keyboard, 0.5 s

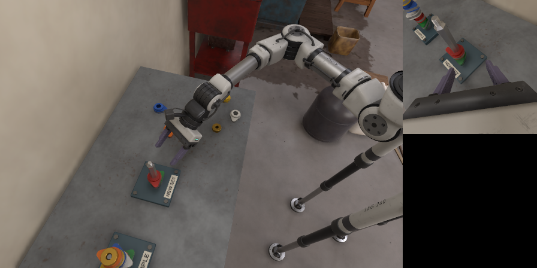R -85 660 353, -55 70 -46, -64 0 77, 71. Base. Camera 753, 3 84 54, 100 -4 0

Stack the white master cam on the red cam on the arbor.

> d34 f2 w31 i2 e20 l3 x1
